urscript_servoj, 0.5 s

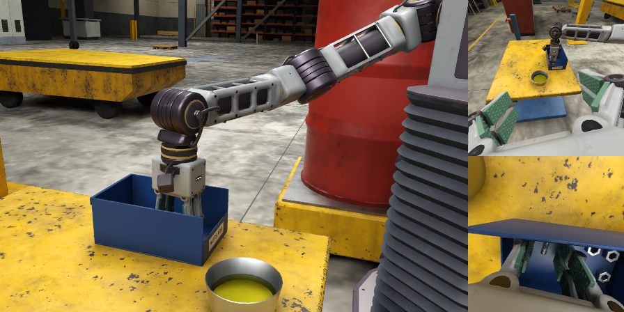R joints 62 12 -53 44 -130 87 -12, 741 -170 31, 2 1 -100, 57 -82 0, 42. L joints 3 60 7 134 -94 63 4, 505 216 324, 51 -65 -56, -65 -72 25, 112. Torso joints 144. Camera 978 461 398, -46 -83 -30, -88 47 4
servoj([1.0735, 0.2145, -0.9317, 0.7633, -2.2667, 1.5123, -0.2094]) # right
rq_move(158) # right
servoj([0.0574, 1.0405, 0.1299, 2.3320, -1.6448, 1.1025, 0.0690]) # left
rq_move(0) # left
set_torso([0.144])

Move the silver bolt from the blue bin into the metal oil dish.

servoj([1.0675, 0.2119, -0.9330, 0.7549, -2.2666, 1.4959, -0.2132]) # right
